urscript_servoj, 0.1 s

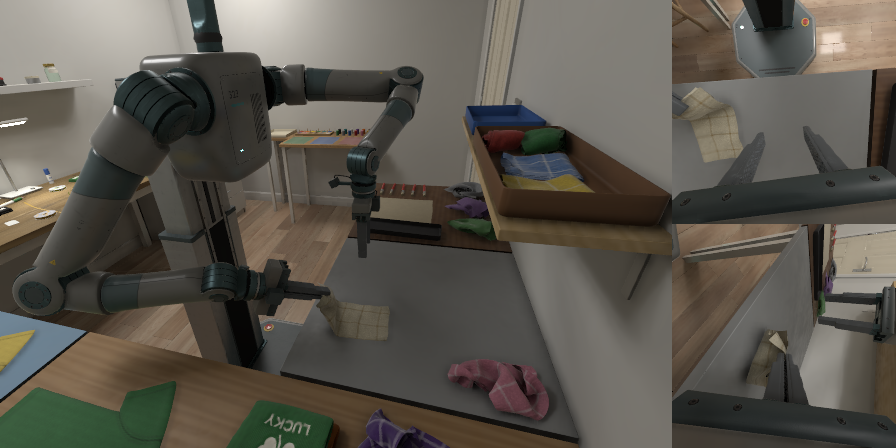R joints -39 26 -6 134 -136 30 -122, 354 -164 844, 71 55 -44, 35 27 90, 2. L joints 89 15 -120 121 -108 65 -66, 420 31 875, 0 0 -100, -8 100 0, 70. Torso joints 793. Camera 591 -768 1377, -27 85 -46, 96 28 -5
servoj([-0.6781, 0.4494, -0.1125, 2.3364, -2.3791, 0.5289, -2.1292]) # right
rq_move(250) # right
servoj([1.5549, 0.2701, -2.0938, 2.1150, -1.8820, 1.1336, -1.1470]) # left
rq_move(115) # left
set_torso([0.793])

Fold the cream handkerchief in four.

servoj([-0.5596, 0.4068, -0.0821, 2.3836, -2.4502, 0.7966, -2.0313]) # right
rq_move(251) # right
servoj([1.5554, 0.2685, -2.0933, 2.1147, -1.8805, 1.1352, -1.1460]) # left
